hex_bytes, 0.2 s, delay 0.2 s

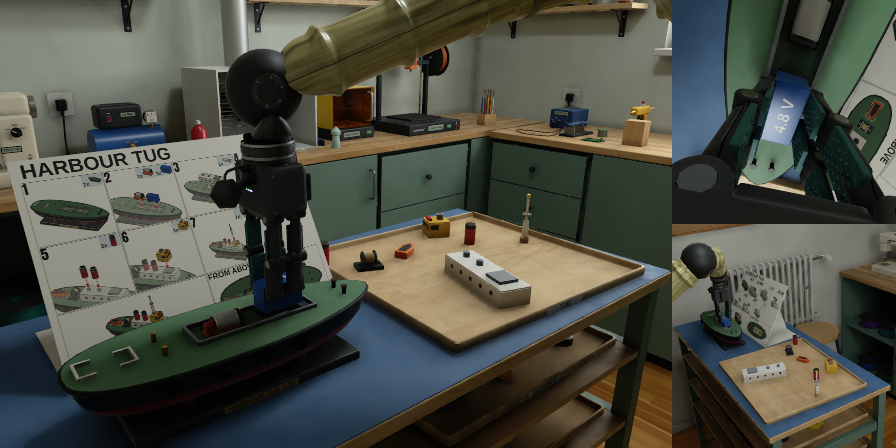R -77 280 640, 2 100 0, -60 1 80, 27. Camera 407, 0 31 95, 100 1 0

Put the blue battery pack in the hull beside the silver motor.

80280180C7F88137FFD79
